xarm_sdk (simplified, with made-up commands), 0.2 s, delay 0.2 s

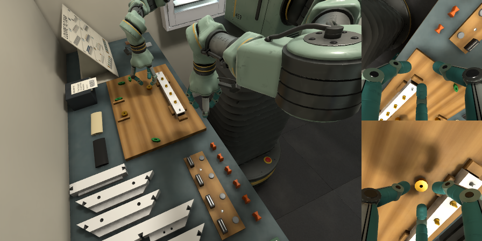R 461 -168 831, 0 0 -100, -100 2 0, 39, tips 0 -29 147, 23 13 147, -23 13 146. L 349 161 904, 0 0 -100, 39 92 0, 39, tips 0 28 146, 24 -13 147, -24 -14 147. Base. Camera 558 547 1368, -20 -61 -77, -91 40 -8
right.set_servo_cartesian([461.2, -167.7, 830.7, -179.9, 0.3, -91.3])
right.set_gripper_position(236)
right.move_thumb(0.0, -29.2, 146.9)
right.move_index(23.4, 13.4, 146.5)
right.move_middle(-23.4, 13.3, 146.4)
left.set_servo_cartesian([349.4, 161.4, 904.4, -180.0, -0.1, 157.3])
left.set_gripper_position(235)
left.move_thumb(0.0, 28.2, 146.5)
left.move_index(23.6, -13.4, 146.7)
left.move_middle(-23.8, -13.8, 146.9)
base.move(0.0, 0.0, 0.0)

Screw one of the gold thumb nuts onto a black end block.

right.set_servo_cartesian([461.4, -167.1, 820.4, -179.6, -0.1, -91.8])
right.set_gripper_position(239)
right.move_thumb(0.0, -28.0, 146.7)
right.move_index(24.4, 14.2, 146.4)
right.move_middle(-24.3, 14.1, 146.3)
left.set_servo_cartesian([349.4, 161.6, 904.4, -180.0, -0.1, 157.3])
left.set_gripper_position(237)
left.move_thumb(0.0, 27.5, 146.3)
left.move_index(24.2, -13.6, 146.9)
left.move_middle(-24.2, -14.2, 147.0)
base.move(0.0, -0.1, 0.0)
